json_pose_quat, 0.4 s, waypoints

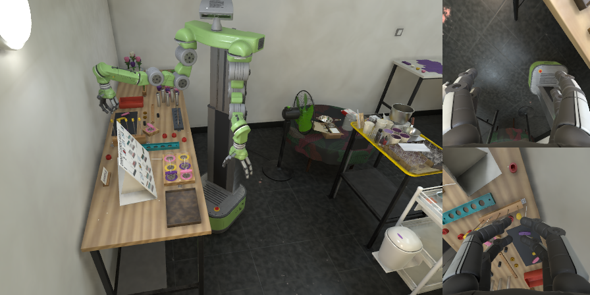R 538 -423 262, -1 1 -100, 44 -90 -1, 14, tips 18 -15 147, 18 15 147, -18 14 146, -18 -15 147. L 397 428 143, 0 0 -100, 0 -100 0, 126, tips 18 74 147, 18 -74 147, -18 -74 147, -18 74 147. Base. Camera 1407 1015 1122, -67 -46 -58, -59 81 4
{"right": {"position": [0.538, -0.423, 0.262], "rotation": [0.004, -0.974, -0.227, 0.002], "gripper": 0.014, "thumb": [0.018, -0.015, 0.147], "index": [0.018, 0.015, 0.147], "middle": [-0.018, 0.014, 0.146], "ring": [-0.018, -0.015, 0.147]}, "left": {"position": [0.397, 0.428, 0.143], "rotation": [0.002, -1.000, 0.000, -0.001], "gripper": 0.126, "thumb": [0.018, 0.074, 0.147], "index": [0.018, -0.074, 0.147], "middle": [-0.018, -0.074, 0.147], "ring": [-0.018, 0.074, 0.147]}, "base": [0.000, 0.000, 0.000]}

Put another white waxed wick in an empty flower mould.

{"right": {"position": [0.495, -0.491, 0.174], "rotation": [-0.002, -0.977, -0.212, 0.001], "middle": [-0.018, 0.015, 0.147]}}
